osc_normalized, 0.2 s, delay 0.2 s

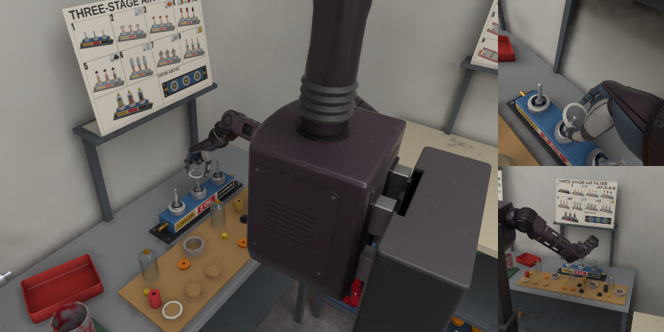R 546 -335 143, -4 31 -95, 98 17 1, 30, tips 13 10 105, 13 67 105, 5 36 59, -8 35 52, -18 34 47. Base. Camera -91 410 852, 42 -70 -58, -85 -53 2

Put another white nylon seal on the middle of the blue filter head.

[0.002, -0.001, -0.103, 0.000, 0.000, 0.000, 0.63, 0.000, 0.000, 0.000, 0.000, 0.000, 0.000, 0.000, 0.000, 0.000, 0.000, 0.000, 0.000, 0.000, 0.000, 0.000, 0.000, 0.000, 0.000]
